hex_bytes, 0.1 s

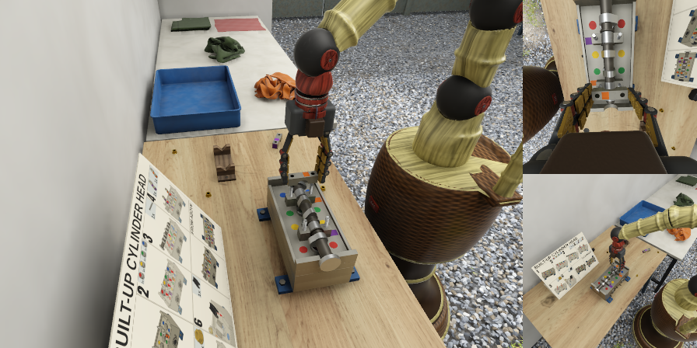R 102 478 596, 0 100 0, -98 0 -19, 71. Base. Camera 659, 1 63 78, 100 -1 0

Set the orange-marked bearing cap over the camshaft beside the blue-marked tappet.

8057FC82B8027EC7F2885800800800
